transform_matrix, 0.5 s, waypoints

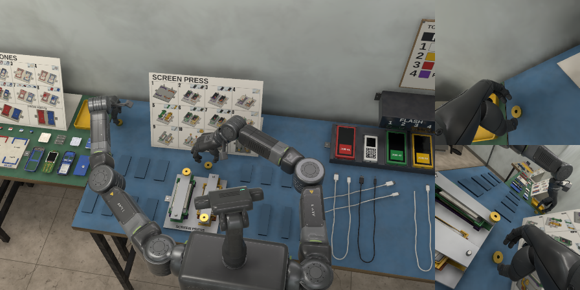R 511 193 52, 0 0 -100, 0 100 0, 41, tips 15 19 124, 24 75 126, 7 75 126, -10 40 66, -22 39 59. L 660 589 52, 0 0 -100, -97 -26 0, 41, tips 15 -19 124, 24 -75 126, 6 -75 125, -10 -40 66, -22 -39 59. Base. Camera -490 -128 1635, 55 15 -82, 18 -98 -6
right matrix: -1.000 0.001 0.001 0.511 0.002 1.000 0.002 0.193 -0.001 0.002 -1.000 0.052; gripper: 0.041; thumb: 0.015 0.019 0.124; index: 0.024 0.075 0.126; middle: 0.007 0.075 0.126; ring: -0.010 0.040 0.066; little: -0.022 0.039 0.059
left matrix: 0.257 -0.966 0.004 0.660 -0.966 -0.257 0.000 0.589 0.001 -0.004 -1.000 0.052; gripper: 0.041; thumb: 0.015 -0.019 0.124; index: 0.024 -0.075 0.126; middle: 0.006 -0.075 0.125; ring: -0.010 -0.040 0.066; little: -0.022 -0.039 0.059
base: 0.000 0.000 0.000

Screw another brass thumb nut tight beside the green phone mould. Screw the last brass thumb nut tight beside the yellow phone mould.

right matrix: -1.000 0.002 0.001 0.512 0.002 1.000 0.002 0.191 -0.001 0.002 -1.000 0.016; gripper: 0.035; thumb: 0.015 0.021 0.124; index: 0.024 0.073 0.125; middle: 0.007 0.073 0.125; ring: -0.011 0.041 0.066; little: -0.021 0.039 0.059
left matrix: 0.265 -0.964 0.002 0.661 -0.964 -0.265 -0.001 0.589 0.001 -0.002 -1.000 0.017; gripper: 0.037; thumb: 0.015 -0.021 0.124; index: 0.024 -0.073 0.125; middle: 0.006 -0.073 0.125; little: -0.021 -0.039 0.059
